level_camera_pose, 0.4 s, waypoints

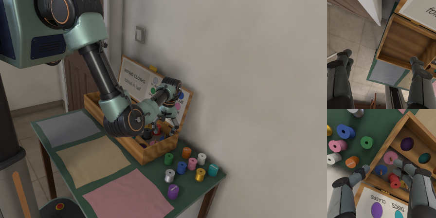R 78 596 822, 0 100 0, -98 0 20, 53, tips 0 -36 146, 12 35 146, -12 35 147. L -335 478 1237, 0 100 0, 86 0 -50, 126, tips 0 75 145, 12 -74 147, -12 -74 147. Base. Camera 736, 6 50 86, 99 -13 0
R520649455500600500402500520053t500500500i500500500m500500500 L416619559500600500586500450126t500500500i500500500m500500500 B500500500

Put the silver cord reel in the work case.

R529653419500600500400500493054i500501500
